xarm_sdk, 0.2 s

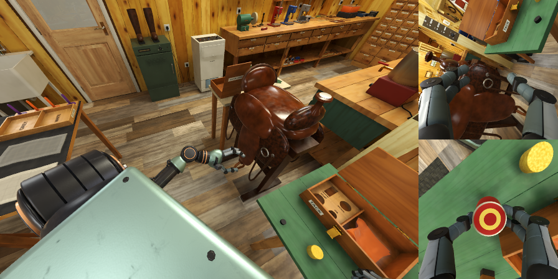R 329 -431 81, 1 0 -100, 88 47 1, 43, tips 0 -30 145, 12 31 147, -12 30 146. L 471 124 187, 56 -78 -29, -52 -6 -85, 67, tips 0 43 145, 12 -42 147, -12 -41 147. Base. Camera 115 43 756, 53 36 -77, 57 -82 0
right.set_servo_cartesian([329.1, -430.5, 80.9, 179.4, 0.0, 118.1])
right.set_gripper_position(293)
right.move_thumb(0.0, -30.1, 145.1)
right.move_index(11.5, 30.9, 146.6)
right.move_middle(-11.5, 30.0, 146.2)
left.set_servo_cartesian([470.9, 124.2, 187.0, -109.0, -25.9, -135.7])
left.set_gripper_position(453)
left.move_thumb(0.0, 42.7, 145.0)
left.move_index(11.5, -41.8, 146.8)
left.move_middle(-11.5, -41.3, 146.5)
base.move(0.0, 0.0, 0.0)

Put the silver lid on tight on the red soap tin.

right.set_servo_cartesian([329.5, -430.3, 90.8, 179.4, -0.2, 118.1])
right.set_gripper_position(191)
right.move_thumb(0.0, -18.1, 142.1)
right.move_index(11.5, 20.9, 144.6)
right.move_middle(-11.5, 21.1, 144.2)
left.set_servo_cartesian([471.0, 124.1, 186.5, -109.0, -25.9, -135.7])
left.move_thumb(0.0, 42.5, 145.0)
left.move_index(11.5, -41.6, 146.7)
left.move_middle(-11.5, -41.4, 146.5)
base.move(0.0, -0.1, 0.0)
